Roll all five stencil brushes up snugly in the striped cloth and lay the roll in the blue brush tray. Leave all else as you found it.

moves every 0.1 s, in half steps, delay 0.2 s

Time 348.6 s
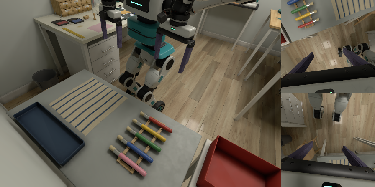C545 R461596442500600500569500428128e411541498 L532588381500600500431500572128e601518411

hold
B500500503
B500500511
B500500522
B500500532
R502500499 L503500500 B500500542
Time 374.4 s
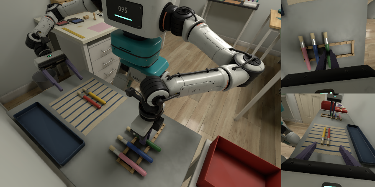C545 R420621376568554451442500419100e371574484 L509629311500600500557500583014e579560337

R530508480 L495454504
R537510476 L473446515
R539510472 L448450531502502499500
R539510472e500506466 L425468543e440494472
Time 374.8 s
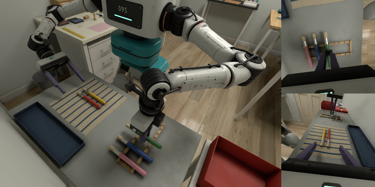C545 R424622373568554451442500419100e371576481 L507622312499600500556501583014e579559337

R537510473e501506467 L409486552
R534510475 L405494557
R531512477 L405494557
R523512483 L406494554
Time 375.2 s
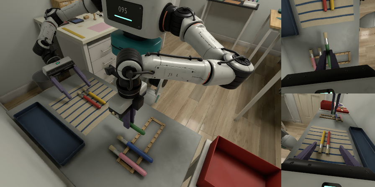C545 R433624367568554451442500419100e371578474 L490616322501600500557500582014e566558332

R514512489 L404494556
R511514492 L405492557501502502500
R510514493 L407492556
R506508495 L406494554e406492510
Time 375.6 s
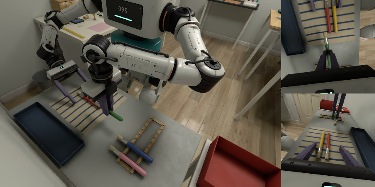C545 R437627363568554451442500419100e373581469 L469615334501600500557499582014e545559328

L406496554
L412502552
L424514546
L451536528
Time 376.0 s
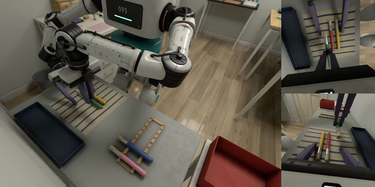C545 R439629362568554451442500419100e373582467 L448614347501600500558499581014e523558331

L477554512
L492558503
L498554501
L502542499
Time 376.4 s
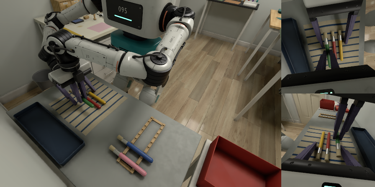C545 R439629362568554451442500419100e373582467 L439623352501600500558499582014e512562335

L502526499
L500510500500502500500
L500502500
hold
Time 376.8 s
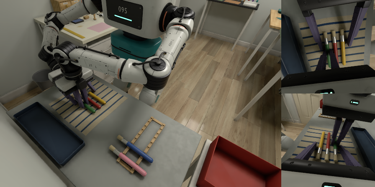C545 R439629362568554451442500419100e373582467 L439630352500600500558500581014e512567336

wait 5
L500500500500500500510
L500500500500500500507
hold
hold
hold
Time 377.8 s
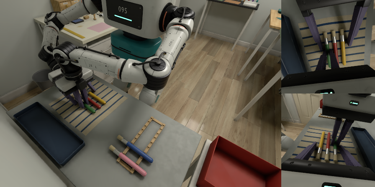C545 R439629362568554451442500419100e373582467 L439630352500600500559500581018e512567336

hold
L500486500
L500464500
R500500500500500500489 L505448496500500500518
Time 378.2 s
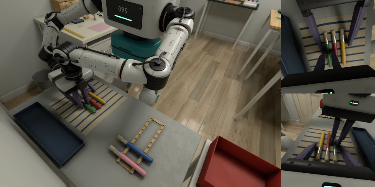C545 R439629362568554451442500419100e373582467 L439630352500600500559500581021e512567336

L516444488e512466489
R500500500500500500480 L535454470
L562478449500498500500
R500500500500500500482 L580496434
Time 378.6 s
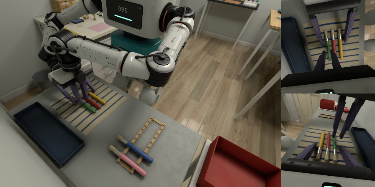C545 R439629362568554451442500419099e373582467 L441619350500600500559500581021e514562334

L587500429
R500500500500500500493 L587500429
L587500429
R500500500500500500493 L588500428499498498500e585490497
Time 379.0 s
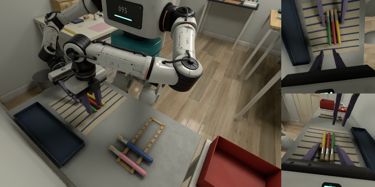C545 R439629362568554451442500419065e373582467 L459617335499600500558500582039e531560329

L589500429e584490503
R500500500500500500494 L587500429e578492507
L587500429e570492511
R500500500503500500496 L582502432e558494512
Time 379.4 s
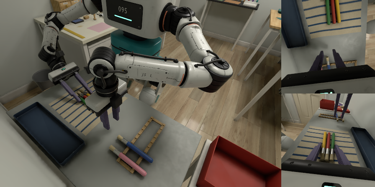C545 R439628362568554451442500419051e373582468 L479617319500600500557500582039e551559329

L572508442e552496514
R499500498500500500500 L557514453
L544516462
L529514476
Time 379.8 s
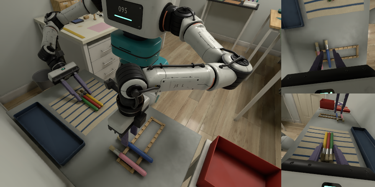C545 R439628362568555452442500419047e373581467 L496618305500600500557500582039e565558331

L513506491
hold
L499500498
L500500500500498500500
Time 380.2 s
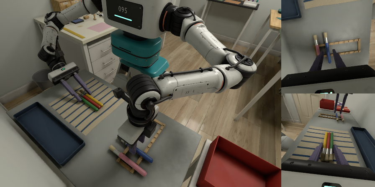C545 R438629362568555451442500419047e373582467 L501621301500600500557500582039e569558333

L500500500
hold
L498508501
L498522501
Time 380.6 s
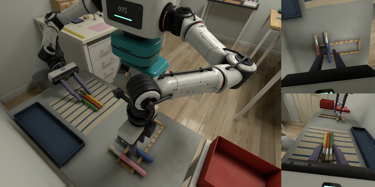C545 R438629362568555451442500419047e373582467 L501621301500600500556500583039e569558333

L497532500
L497532500
L498526501
L500516500
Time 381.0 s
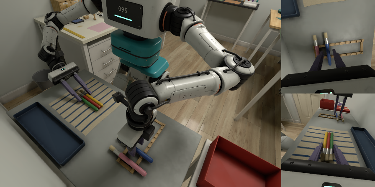C545 R438629362568555451442500419047e373582467 L500626301500600500557500582039e569560333

L502508499500500500460
L500504500
hold
hold
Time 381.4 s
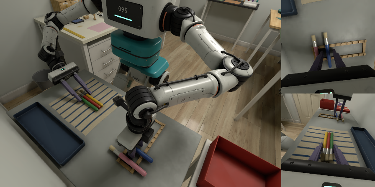C545 R438629362568555451442500419047e373582467 L500629301500600500557500582039e569561333

hold
hold
hold
hold
L500486500
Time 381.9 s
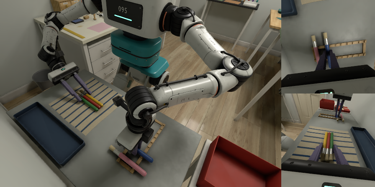C545 R438629362568555451442500419047e373582467 L500629301500600500557500582014e569561333

L500460500
L486446515
L463448537
L440460557
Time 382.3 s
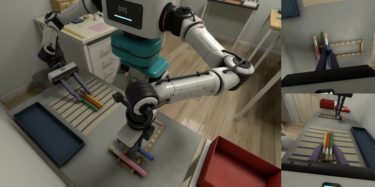C545 R438629362568555451442500419047e373582467 L500623301500600500556500583014e569560333

L423478571500502500500e447494485
L417492579e437496485
L415492580
L418492580
